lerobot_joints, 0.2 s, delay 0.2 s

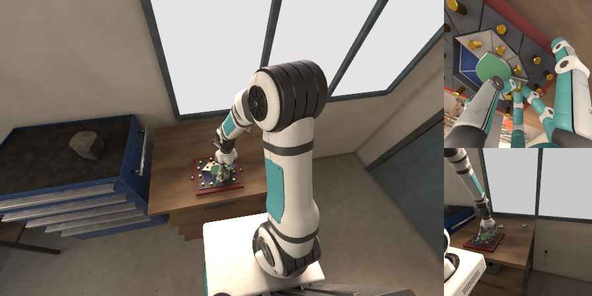R joints -12 23 126 -2 30 121, 470 81 59, 2 -2 -100, -30 -95 1, 6, tips 0 -12 146, 89 -29 145, 7 9 147, -6 9 146, -95 -31 143. Torso joints 725. Base. Camera 17 176 804, 61 -10 -79, -16 -99 0
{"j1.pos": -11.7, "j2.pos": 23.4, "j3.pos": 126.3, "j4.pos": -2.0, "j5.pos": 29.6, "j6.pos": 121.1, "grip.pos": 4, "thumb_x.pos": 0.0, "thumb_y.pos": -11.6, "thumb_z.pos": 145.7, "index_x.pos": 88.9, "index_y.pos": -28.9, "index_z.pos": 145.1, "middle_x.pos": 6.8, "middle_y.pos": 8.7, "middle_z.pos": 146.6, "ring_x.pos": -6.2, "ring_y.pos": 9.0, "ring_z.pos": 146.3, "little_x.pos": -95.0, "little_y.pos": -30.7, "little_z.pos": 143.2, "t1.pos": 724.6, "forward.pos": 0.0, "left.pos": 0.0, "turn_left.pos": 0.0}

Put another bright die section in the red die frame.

{"j1.pos": -11.5, "j2.pos": 24.5, "j3.pos": 126.3, "j4.pos": -2.1, "j5.pos": 28.5, "j6.pos": 121.1, "grip.pos": 0, "thumb_x.pos": 0.0, "thumb_y.pos": 0.5, "thumb_z.pos": 138.4, "index_x.pos": 89.4, "index_y.pos": -29.1, "index_z.pos": 145.1, "middle_x.pos": -0.9, "middle_y.pos": -0.7, "middle_z.pos": 139.4, "ring_x.pos": 3.3, "ring_y.pos": -0.1, "ring_z.pos": 138.4, "little_x.pos": -100.3, "little_y.pos": -32.7, "little_z.pos": 139.9, "t1.pos": 724.7, "forward.pos": 0.0, "left.pos": 0.1, "turn_left.pos": 0.0}
